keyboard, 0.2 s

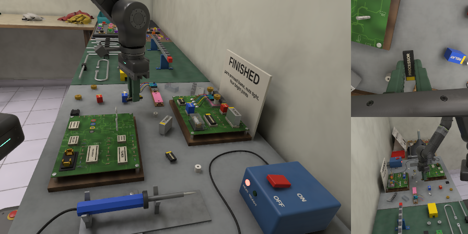R -107 301 622, 0 100 0, -56 0 83, 15. Base. Camera 361, 3 51 86, 100 -7 0

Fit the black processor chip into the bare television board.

> a6 r33 s30 q9 x15
